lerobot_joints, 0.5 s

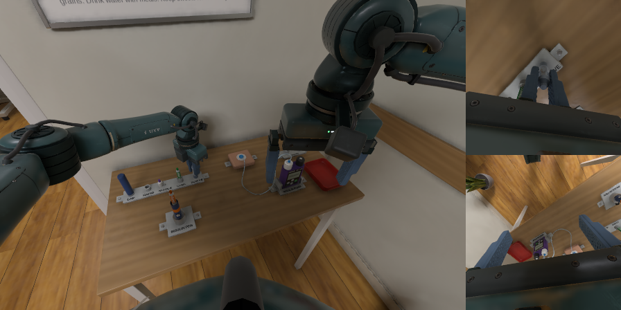R joints 106 39 -82 122 -69 98 -94, 334 -113 301, 0 0 -100, 0 100 0, 110. L joints 79 21 -96 60 -94 76 2, 579 154 47, 1 0 -100, -61 -79 0, 16. Torso joints 410. Base. Camera 113 3 545, 74 2 -67, 3 -100 0
{"right_j1.pos": 106.2, "right_j2.pos": 38.6, "right_j3.pos": -82.0, "right_j4.pos": 122.1, "right_j5.pos": -69.4, "right_j6.pos": 98.1, "right_j7.pos": -94.1, "right_grip.pos": 100, "left_j1.pos": 79.1, "left_j2.pos": 21.3, "left_j3.pos": -96.0, "left_j4.pos": 59.6, "left_j5.pos": -94.1, "left_j6.pos": 76.0, "left_j7.pos": 1.7, "left_grip.pos": 15, "t1.pos": 410.3, "forward.pos": 0.0, "left.pos": 0.0, "turn_left.pos": 0.0}

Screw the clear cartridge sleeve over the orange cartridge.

{"right_j1.pos": 106.2, "right_j2.pos": 38.6, "right_j3.pos": -82.0, "right_j4.pos": 122.1, "right_j5.pos": -69.4, "right_j6.pos": 98.1, "right_j7.pos": -94.1, "right_grip.pos": 100, "left_j1.pos": 82.8, "left_j2.pos": 23.0, "left_j3.pos": -94.7, "left_j4.pos": 63.2, "left_j5.pos": -92.8, "left_j6.pos": 79.9, "left_j7.pos": 8.9, "left_grip.pos": 11, "t1.pos": 410.3, "forward.pos": -0.1, "left.pos": 0.1, "turn_left.pos": 0.0}
